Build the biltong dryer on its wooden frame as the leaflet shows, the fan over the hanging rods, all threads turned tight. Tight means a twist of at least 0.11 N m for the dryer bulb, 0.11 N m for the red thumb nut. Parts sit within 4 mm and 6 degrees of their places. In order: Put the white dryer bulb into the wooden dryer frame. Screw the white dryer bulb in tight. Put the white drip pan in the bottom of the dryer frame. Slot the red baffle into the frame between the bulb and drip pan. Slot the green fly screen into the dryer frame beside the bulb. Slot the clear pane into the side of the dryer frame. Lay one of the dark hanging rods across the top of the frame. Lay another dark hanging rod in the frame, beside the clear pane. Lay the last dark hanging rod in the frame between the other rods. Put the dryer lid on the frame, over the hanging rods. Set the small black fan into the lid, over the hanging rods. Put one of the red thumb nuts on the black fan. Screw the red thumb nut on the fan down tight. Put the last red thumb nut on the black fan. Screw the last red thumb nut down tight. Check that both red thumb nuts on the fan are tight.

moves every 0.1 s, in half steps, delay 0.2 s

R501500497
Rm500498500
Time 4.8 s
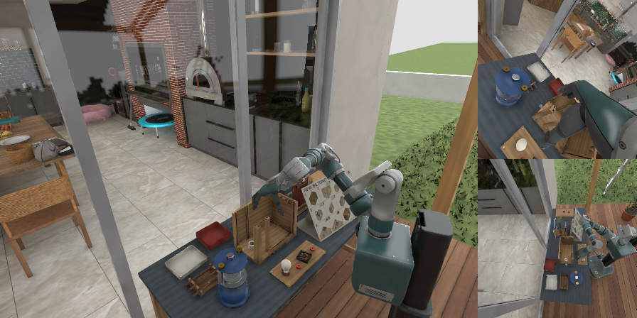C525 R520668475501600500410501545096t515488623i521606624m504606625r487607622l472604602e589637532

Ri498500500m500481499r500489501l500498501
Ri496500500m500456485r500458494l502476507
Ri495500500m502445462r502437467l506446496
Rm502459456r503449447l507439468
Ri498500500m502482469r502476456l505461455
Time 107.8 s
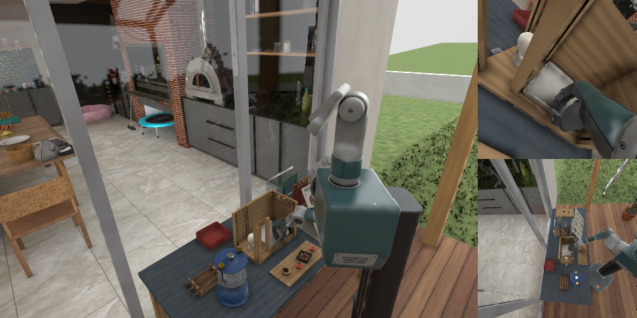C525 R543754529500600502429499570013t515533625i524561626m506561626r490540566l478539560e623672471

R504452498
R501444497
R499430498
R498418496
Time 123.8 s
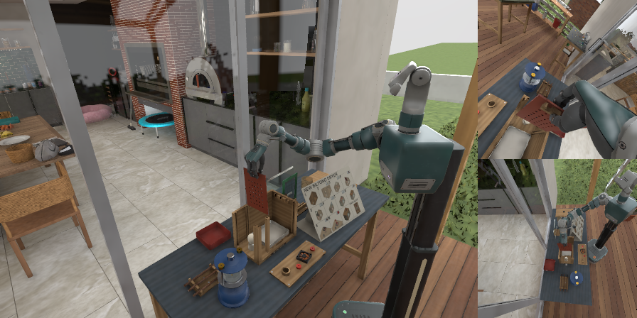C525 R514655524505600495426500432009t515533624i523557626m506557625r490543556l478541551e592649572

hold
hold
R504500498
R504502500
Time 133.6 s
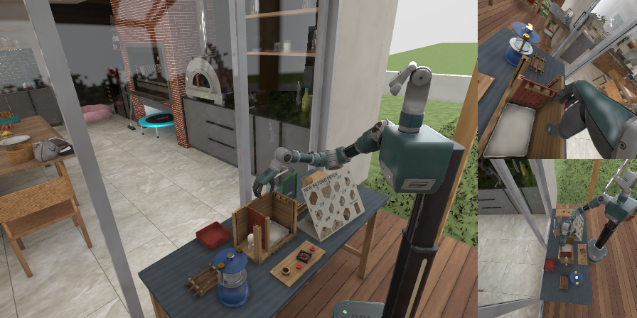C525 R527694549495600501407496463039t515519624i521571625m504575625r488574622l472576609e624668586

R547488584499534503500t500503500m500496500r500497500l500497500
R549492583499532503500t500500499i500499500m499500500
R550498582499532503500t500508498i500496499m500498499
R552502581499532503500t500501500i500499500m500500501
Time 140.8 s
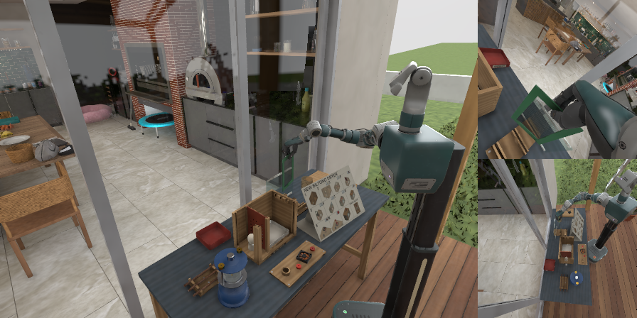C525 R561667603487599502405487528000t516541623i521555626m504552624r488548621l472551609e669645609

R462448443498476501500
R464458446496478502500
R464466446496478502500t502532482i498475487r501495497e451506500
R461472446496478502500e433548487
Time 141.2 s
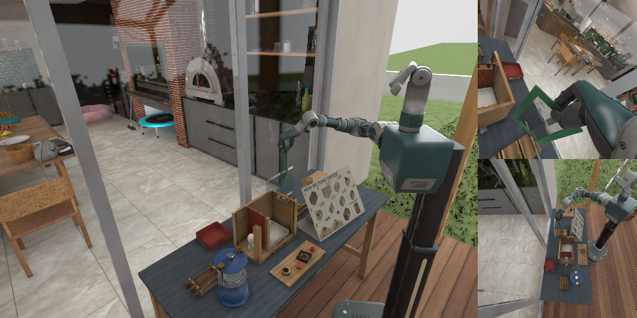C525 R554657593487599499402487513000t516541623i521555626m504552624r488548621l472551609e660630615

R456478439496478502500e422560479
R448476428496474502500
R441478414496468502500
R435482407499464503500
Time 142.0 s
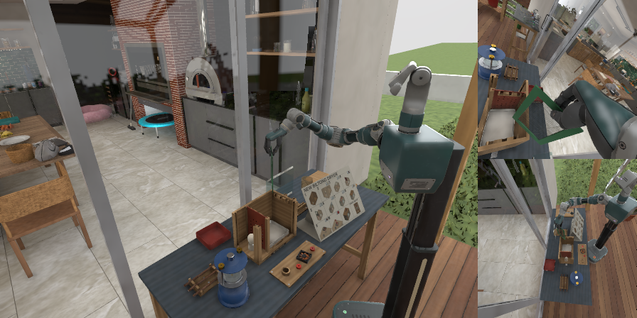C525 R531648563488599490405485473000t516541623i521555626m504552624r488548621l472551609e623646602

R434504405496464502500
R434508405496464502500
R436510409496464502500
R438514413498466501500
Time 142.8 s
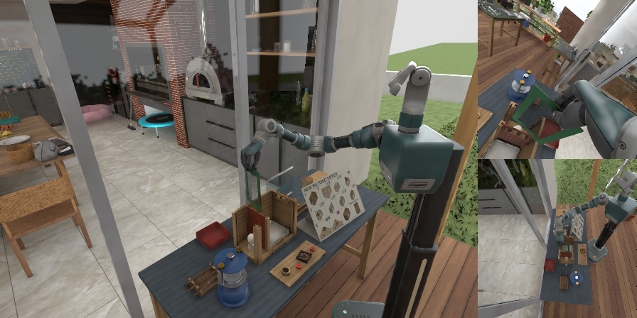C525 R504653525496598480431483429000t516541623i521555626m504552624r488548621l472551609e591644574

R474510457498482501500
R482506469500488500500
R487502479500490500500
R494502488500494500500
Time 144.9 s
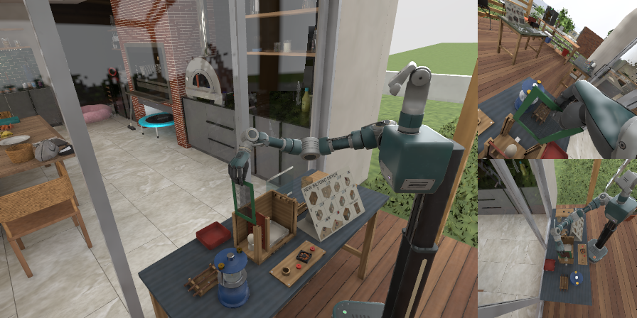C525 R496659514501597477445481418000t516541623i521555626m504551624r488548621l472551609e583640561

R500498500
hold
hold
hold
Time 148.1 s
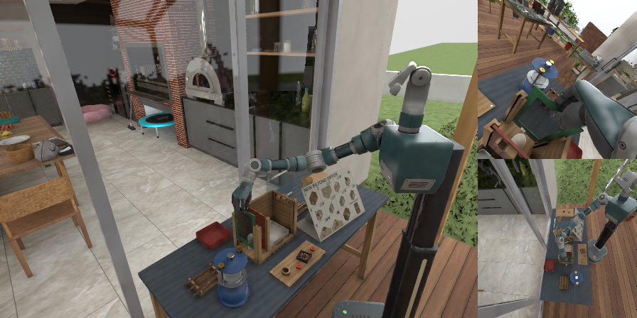C525 R497704511497599484446485417000t515540624i521554626m503551624r488548621l472551609e590658555

R502528499501500502500
R502522499
R502512499
hold
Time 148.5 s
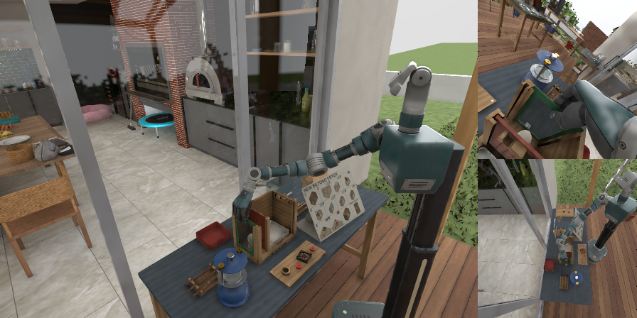C525 R497711511497599484446485417000t515540624i521554626m503551624r488548621l472551609e590660553

R502502499
hold
R502498499
hold
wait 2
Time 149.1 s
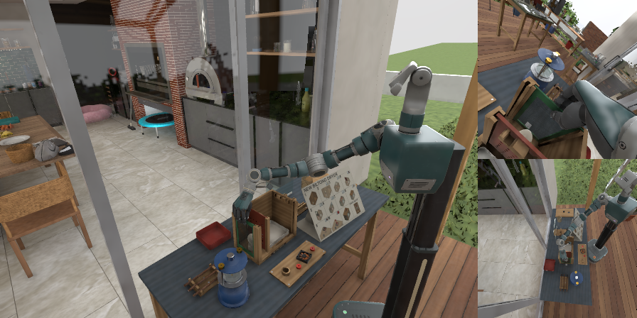C525 R497711511497599484446485417000t515540624i521554626m503551624r488548621l472551609e590660553

Rt499527487i498477488m501494497r501496498
Rt499512496i499490496m501497499r500498499
R502500499t500499500i500501500m500501500r500501500
Rt500499500l500501500
Rt500499500i500501500m499502500r500502500l500503500
Rt499498500i500501500m500502500r500502500l500504500
R503498496t499496500i500504500m500505500r500505500l500506500
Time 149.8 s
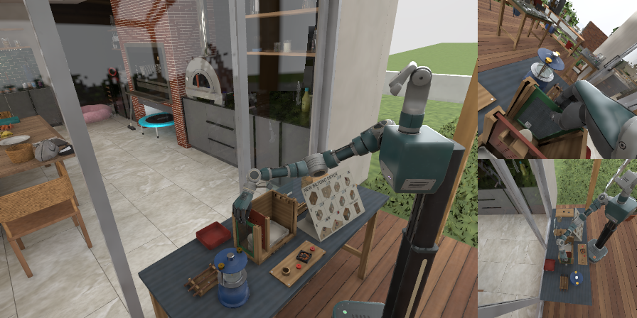C525 R497711511497599484446485417002t516538624i521557626m503553624r488549621l472552609e590660553

Rt499489500i500512500m500511501r500514501l500513500
Rt500487500i500512499m500514501r500518501l500517500
Rt500491500r500514500
Rm501506500r500508500
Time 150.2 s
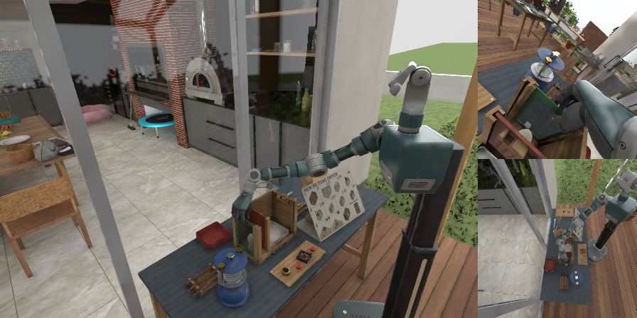C525 R497711511497599484446485417025t515527624i521568626m503566625r488565622l472568609e590660553

Ri500501500
Rr500501500
hold
hold
hold
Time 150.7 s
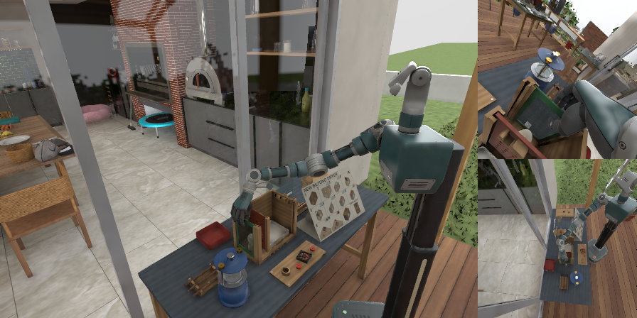C525 R497711511497599484446485417030t515525624i521570625m504569625r488570622l472572609e590660553

hold
R504498498
R505498497
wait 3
R502478499
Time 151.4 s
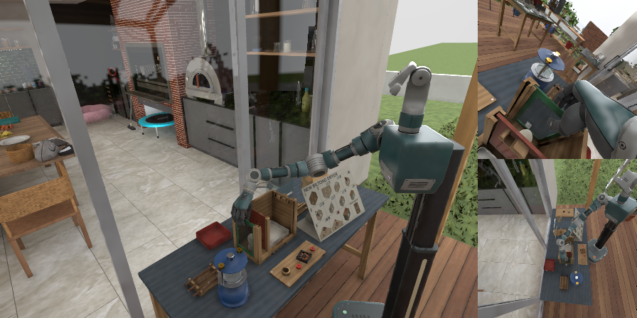C525 R498711511497599484446485417030t515525624i521570625m504569625r488570622l472572609e590660553

R502458499
R502444504500502500500
R508448512500506500500
R515454530500512500500
R525464554502518499500
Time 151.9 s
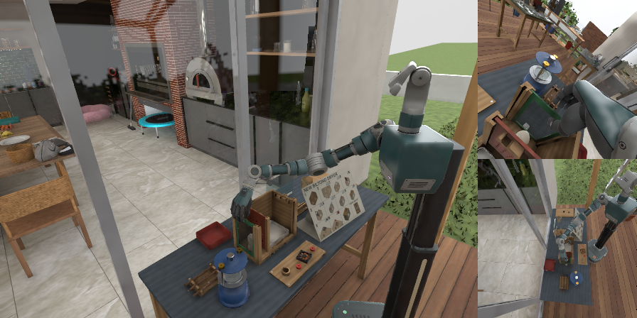C525 R497702512496599484445485418030t515525624i521570625m504569625r488570622l472572609e591659557

R534468577503526501500
R539472590501530502500
R542476597500532500500
R543480599502534499500
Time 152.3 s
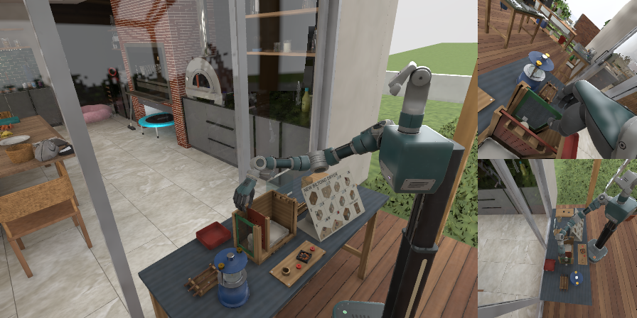C525 R502696525494599486434486426030t515525624i521570625m504569625r488570622l472572609e600662570

R543484599502534499500
R543486599502534499500
R543488599502534499500
R543490599503534501500e566488556
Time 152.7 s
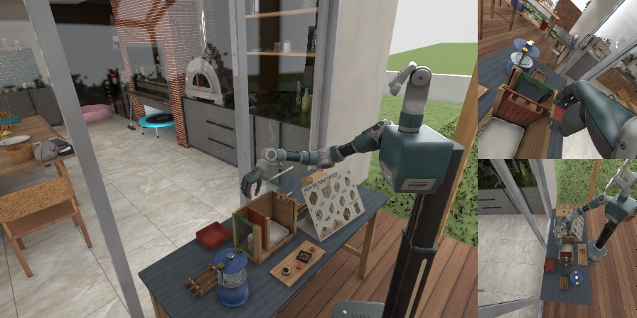C525 R510692546491599489418486444030t515525624i521570625m504569625r488570622l472572609e614664584

R545494598503536501500
R548496599502536499500
R551498595502536499500
R551500595502536499500
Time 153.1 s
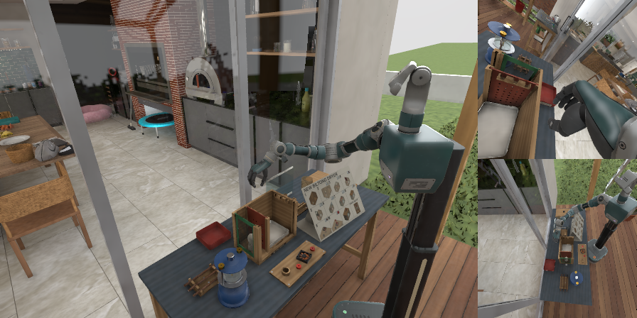C525 R519691567488599493407487466030t515525624i521570625m504569625r488570622l472572609e628661595

R554504594502536499500
R556508593502536499500
R559512589502536499500
R559516589502536499500
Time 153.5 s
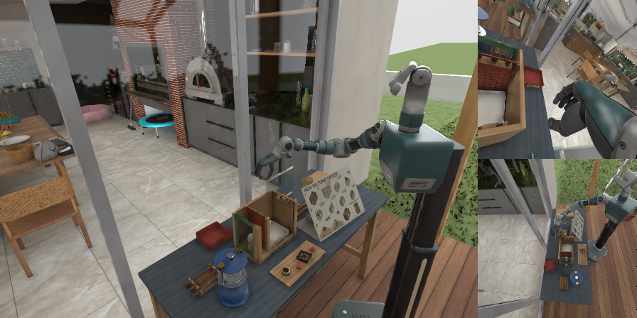C525 R531692590488599497401487494030t515525624i521570625m504569625r488570622l472572609e642658602

R559520586502536499500
R561522586502538499500
R561524581502538499500
R557524577504538498500
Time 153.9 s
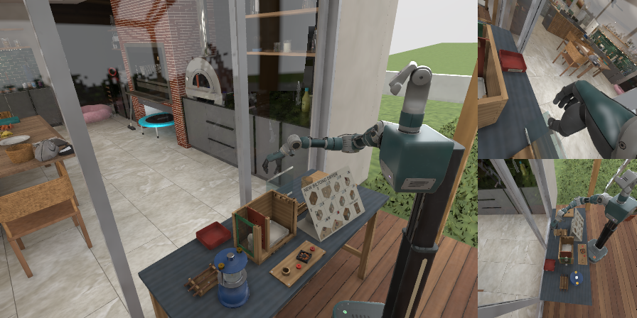C525 R541695606488599501402488517030t515525624i521570625m504569625r488570622l472572609e655654606

R550522567503536496500
R541518555501534497500
R530514537502528499500
R518510518502520499500
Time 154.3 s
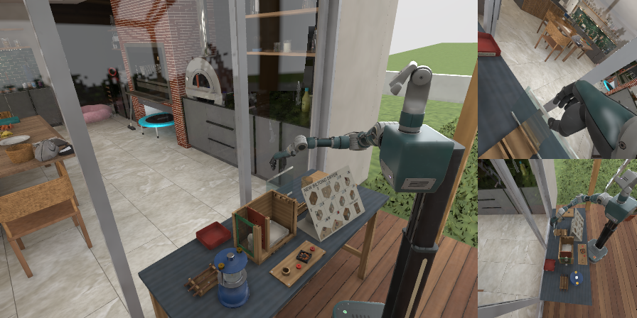C525 R553701623490599505411489544030t515525624i521570625m504569625r488570622l472572609e663653606

R507504505502512499500
hold
hold
hold
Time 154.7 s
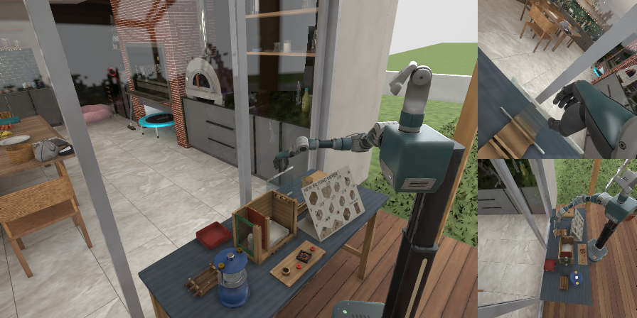C525 R555702626491599507416489553030t515525624i521570625m504569625r488570622l472572609e663655605

R507518501498500501500
R509540504497502499500
R508552503
R503550501
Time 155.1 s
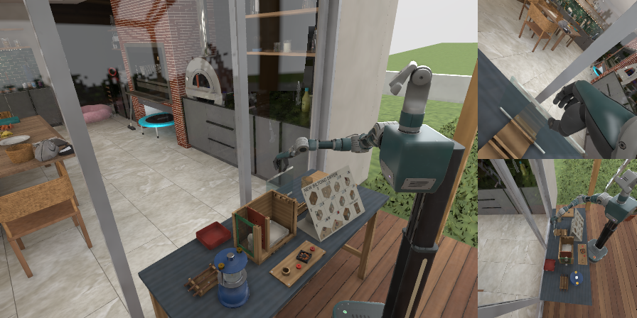C525 R556708627492599506416490554030t515525624i521570625m504569625r488570622l472572609e664657604

R502548499
R501548497
R501546497
R501542497
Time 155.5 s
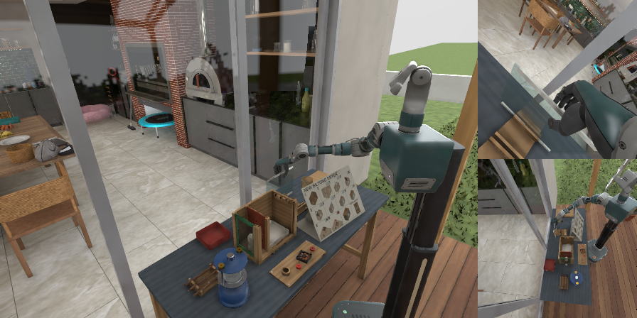C525 R556718627492600506416490554030t515525624i521570625m504569625r488570622l472572609e663661601

R502524499
R503508496
hold
Rt500502500i500498500m500498500r500497500l500497500
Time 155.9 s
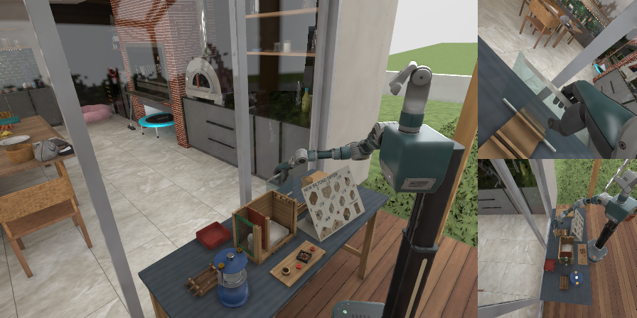C525 R556723627492599506416490554030t515525624i521570625m504569625r488570622l472572609e662664599

Rt500504500i500496500m500496500r500495500l500495500
Rt500504500i500496500r500495500l501495500
Rt500504500i500495500m500496500r500495500l501494500
Rt500503500i500495500m500496500r500495500l500495500
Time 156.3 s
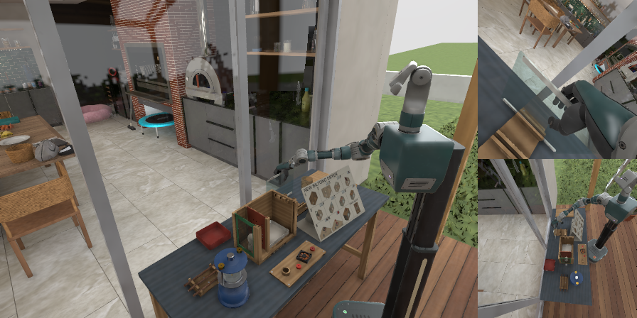C525 R556723627492599506416490554023t515528624i521566625m504566625r488565622l472567609e662664599

Rt500503500i500495500m500496500r500495500l500495500
Rt500503500i500495500m500496500r500495500l500495500
Rt500504500i500495500m500496500r500495500l500495500
Rt500504500i500495500m500496500r500495500l500495500
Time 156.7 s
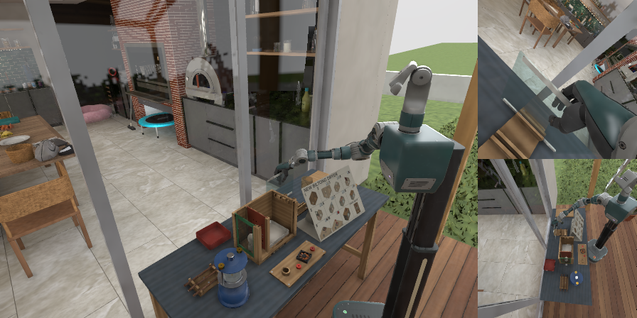C525 R556722627492599506416490554013t515532624i521560625m504561625r488559622l472560609e662664599

Rt500504500i500495500m500496500r500495500l500495500
Rt500504500i500495500m500496500r500495500l500495500
Rt499504500i500495500m500496500
Rt499499500i500499499m500495500
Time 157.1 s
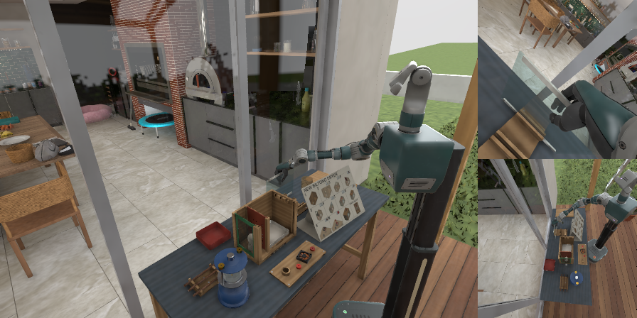C525 R556722627492599506416490554004t516536624i521555626m504556625r487552622l472554609e662664599

Rm500495500
Rt501509497i499494498m500499499r500496500l500497500
Rt503525490i498486495m500497497
Rt505537482i498479491m501494496
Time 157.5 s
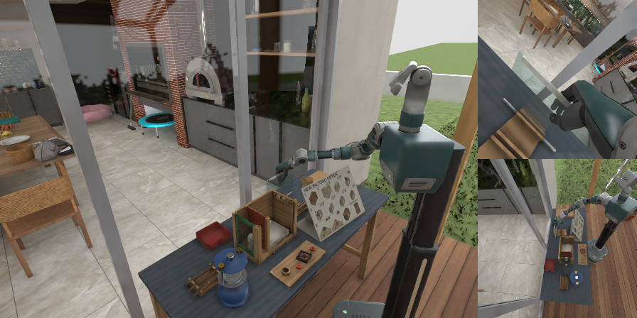C525 R556722627492599506416490554001t515537624i521554626m504552624r487550622l472551609e662664599

Rt505537480i498476489m501493496
R501498497i499475488m501492496r501495497
Rt504534481i498473487m500491495r501493497
hold
Rr501495498
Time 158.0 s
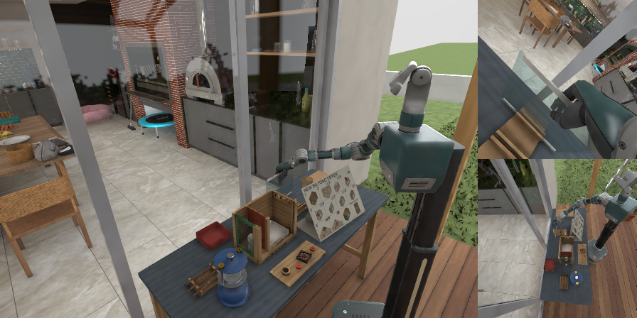C525 R556722627492599506416490554000t516540624i521554626m504551624r487547622l472550609e662664599

hold
R503496496
R503482496
R503466496
R502456499
R503458496
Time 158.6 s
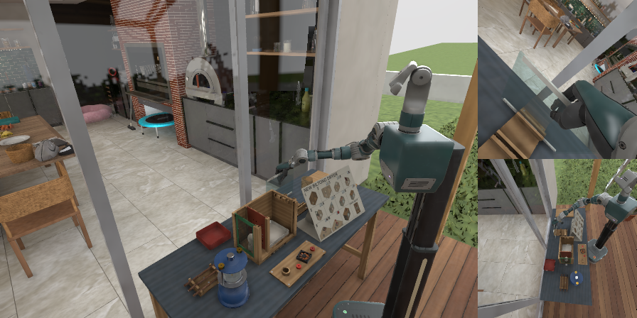C525 R556720627492599506416490554000t516540624i521554626m504551624r487547622l472550609e663663600

R501470497
hold
hold
Rt502535481r501497498
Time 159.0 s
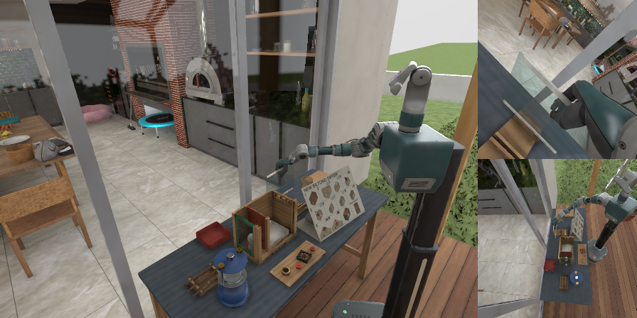C525 R556714627492599506416490554000t516540624i521554626m504551624r487547622l472550609e663661601

hold
hold
R503494496
R503490496
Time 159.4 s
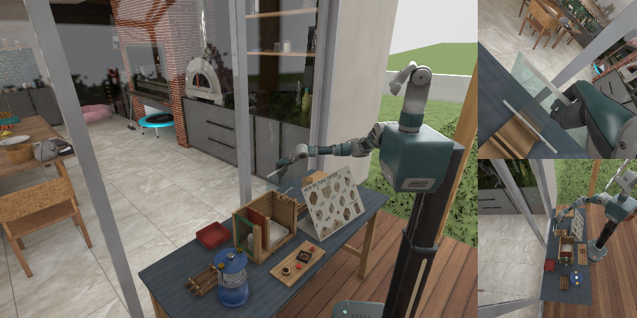C525 R556715627492599506416490554000t516540624i521554626m504551624r487547622l472550609e663661601

R503482496
R502472495
R501460493
R502448490
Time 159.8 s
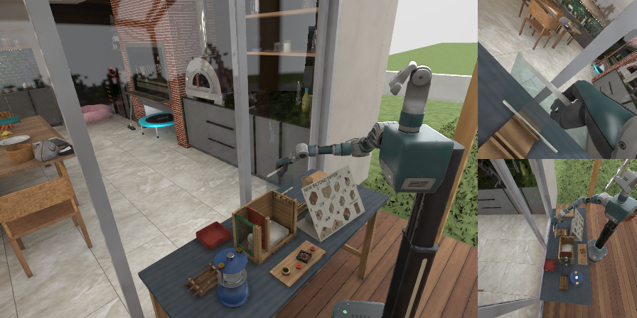C525 R556713627492599506416490554000t516540624i521554626m504551624r487547622l472550609e664660602

R502434486e503470519
R502424481e502464521
R499412476e497464521
R496406466498500501500e494466519
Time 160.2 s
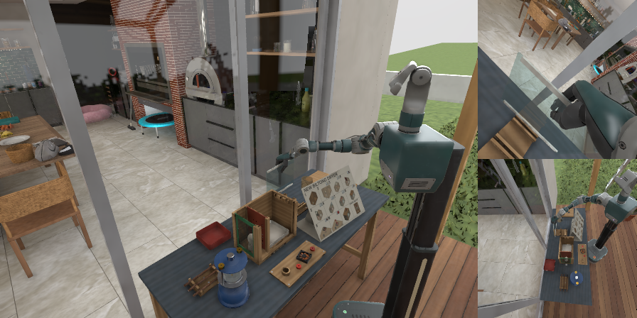C525 R556700625492599506416490554000t516540624i521554626m504551624r487547622l472550609e664654605

R495404455e488468517
R495404446
R494410436
R493418428
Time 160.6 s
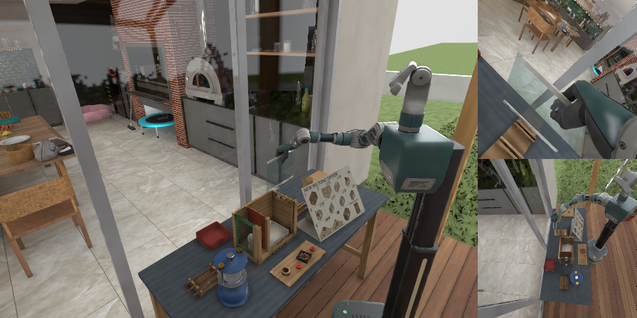C525 R555681617491599505417490554000t516540624i521554626m504551624r487547621l472550609e662648609

R490428418501500502500t501534481m501493496r502495498
R488436410
R486446402
R486452397
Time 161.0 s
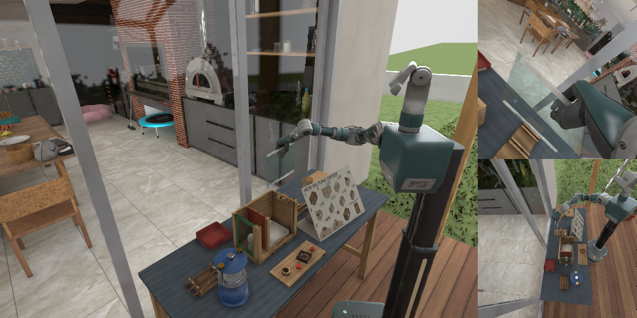C525 R553668604490599506417489554000t516540624i521554626m505551624r488547622l472550609e653647609

R485462391498500501500
R484470389
R485478386
R484482385
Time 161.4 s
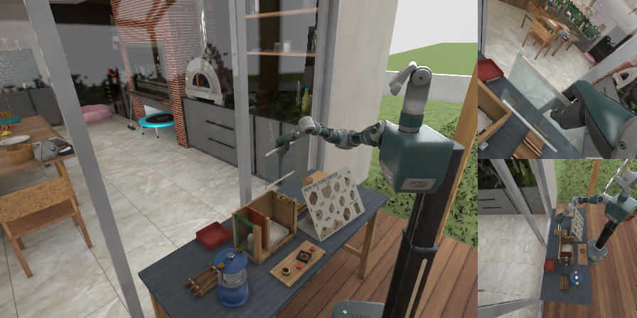C525 R549659583490599506417488554000t516540624i521554626m505551624r488547622l472550609e636652604

R484488385
R482494386
R483502387498500501500e425500448
R484506389e433464473
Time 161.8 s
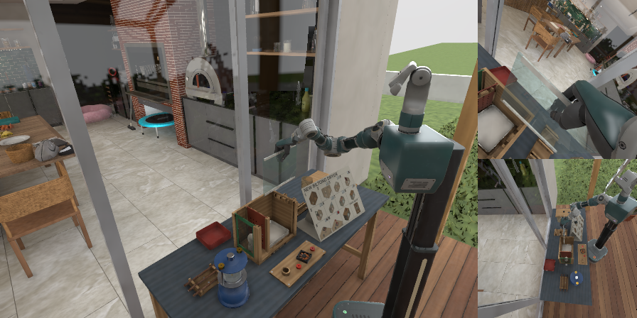C525 R545656557490599506416488554000t516540624i521554626m505551624r488547622l472550609e617657592

R488512396e438442489
R488516405497500499500e441444485
R489520416e450460476
R489518425e457476468
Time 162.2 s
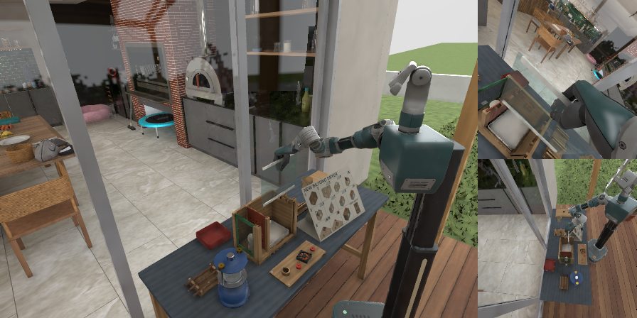C525 R541659536489599506417488554000t516540624i521554626m505551624r488547622l472550609e603648586

R493516438e469486473
R496514453e478496478
R499510467e486498485
R500508478
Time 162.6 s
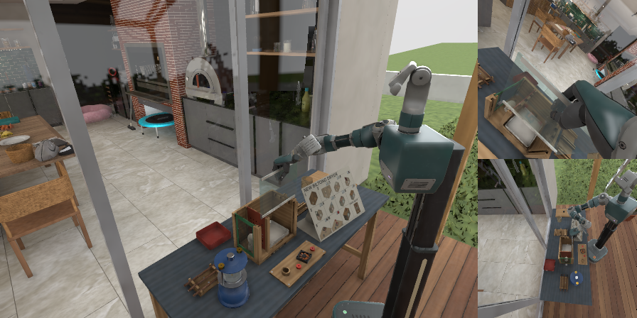C525 R540662524490599505417488554000t516540624i521554626m505551624r488547622l472550609e595645580

R500506487499500503500
R502504490
hold
hold
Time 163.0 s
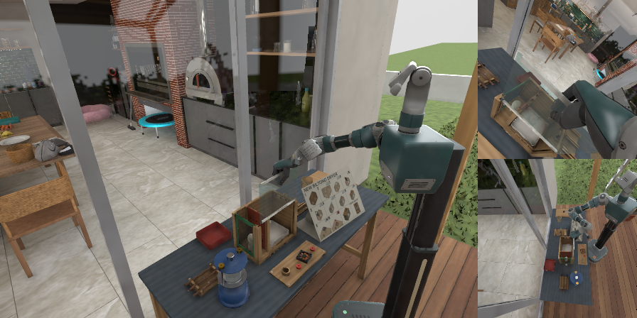C525 R539665520489599505417488554000t516540624i521554626m505551624r488547622l472550609e594645578

Rt501534482r501494497
hold
hold
R501498497
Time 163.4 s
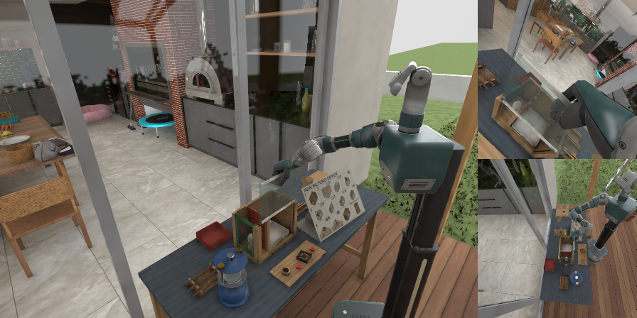C525 R539665520489599505417488554000t516540624i521554626m505551624r488547622l472550609e594646578

R499498498
R497498499502500499500
R496498497
R496498497
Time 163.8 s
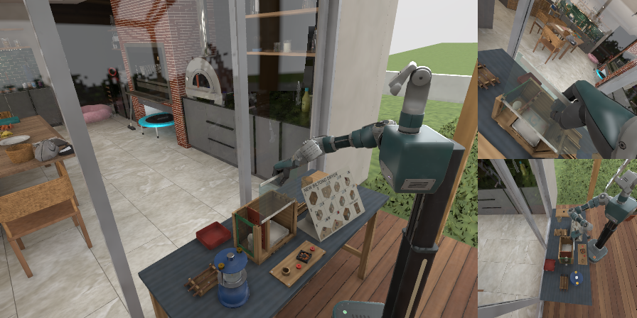C525 R539665520489599505417488554000t516540624i521554626m505551624r488547622l472550609e594645578

R496498497500502500500
hold
hold
R502498499
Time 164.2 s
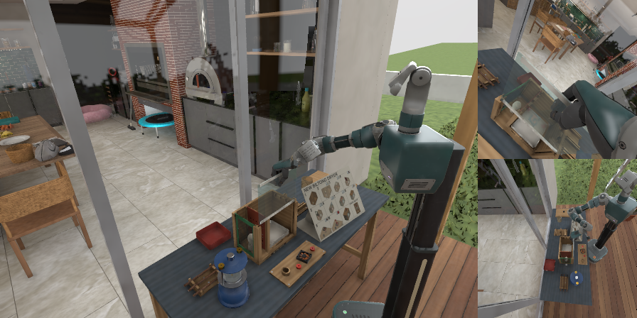C525 R537665520489599505417488555000t516540624i521554626m505551624r488547622l472550609e594645577

hold
hold
hold
R503500496
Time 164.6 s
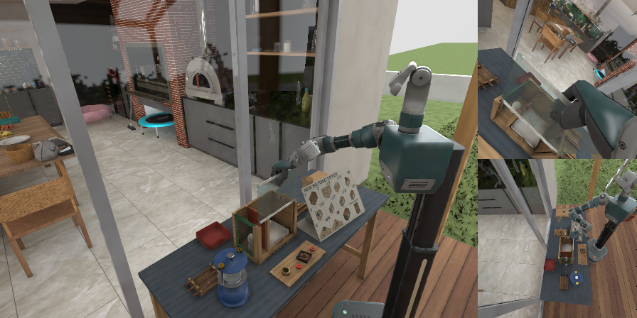C525 R537665521489599505417488555000t516540624i521554626m505551624r488547622l472550609e594645578

R503504496
R503508496
R504508498
R504508498
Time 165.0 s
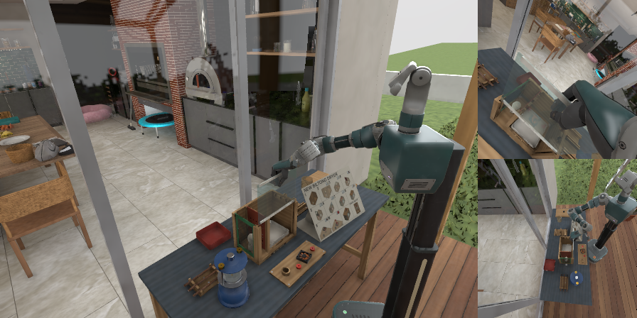C525 R537666520489599505417488555000t516540624i521554626m505551624r488547622l472550609e594646577

R504506498
R503506496
hold
hold
